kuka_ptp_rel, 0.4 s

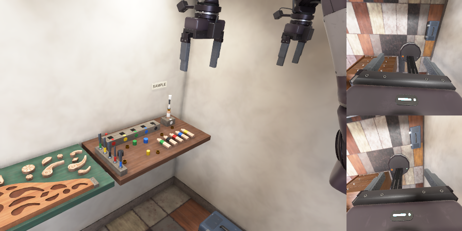R joints 166 22 -133 99 -84 65 142, 412 -164 634, 0 0 -100, 0 -100 0, 110. L joints 156 13 -145 79 -84 66 126, 501 200 627, 0 0 -100, 0 -100 0, 110. Torso joints 898. Base. Camera 69 683 765, 66 -62 -43, -65 -76 9

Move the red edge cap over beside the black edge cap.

R: PTP_REL {A1 -0.14, A2 -0.11, A3 -0.10, A4 -0.19, A5 0.05, A6 -0.01, A7 -0.10}
L: PTP_REL {A1 -0.18, A2 -0.17, A3 -0.13, A4 -0.27, A5 0.04, A6 0.10, A7 -0.12}
SET_base({forward 64.4, left -5.7, turn_left 3.42})
